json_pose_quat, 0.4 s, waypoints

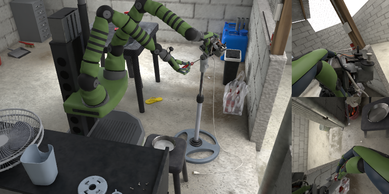R 609 140 867, 69 70 -21, 30 -53 -79, 9, tips 8 34 146, 22 48 141, 6 69 144. L 744 261 939, 30 38 -88, -45 -75 -48, 83, tips 15 8 144, 23 -95 143, 6 -86 143. Camera 788 -1491 1712, -23 79 -56, 96 26 -3
{"right": {"position": [0.609, 0.140, 0.867], "rotation": [0.480, -0.775, 0.060, -0.406], "gripper": 0.009, "thumb": [0.008, 0.034, 0.146], "index": [0.022, 0.048, 0.141], "middle": [0.006, 0.069, 0.144]}, "left": {"position": [0.744, 0.261, 0.939], "rotation": [0.230, -0.931, 0.267, -0.092], "gripper": 0.083, "thumb": [0.015, 0.008, 0.144], "index": [0.023, -0.095, 0.143], "middle": [0.006, -0.086, 0.143]}}

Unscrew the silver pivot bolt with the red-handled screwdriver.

{"right": {"position": [0.603, 0.147, 0.870], "rotation": [0.334, -0.703, -0.147, -0.611], "gripper": 0.000, "thumb": [0.010, 0.059, 0.142], "middle": [0.005, 0.042, 0.131]}, "left": {"position": [0.743, 0.259, 0.943], "rotation": [0.227, -0.931, 0.269, -0.093], "gripper": 0.068, "thumb": [0.017, -0.024, 0.146], "index": [0.022, -0.081, 0.145], "middle": [0.006, -0.067, 0.138]}}
